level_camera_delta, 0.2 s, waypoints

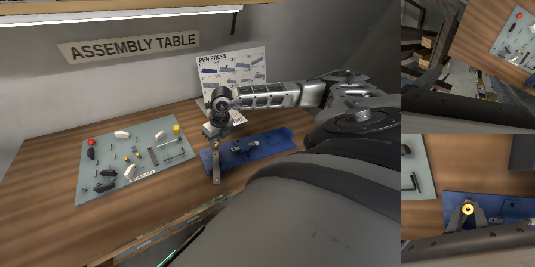R 61 435 338, -1 100 -1, 80 1 59, 25. L -530 94 10, 0 100 0, 79 0 62, 110. Base. Head -38 48. Camera 1344, 0 74 67, 100 0 0

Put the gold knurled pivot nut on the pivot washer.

R499501500499554500477 L500500500 B500500500
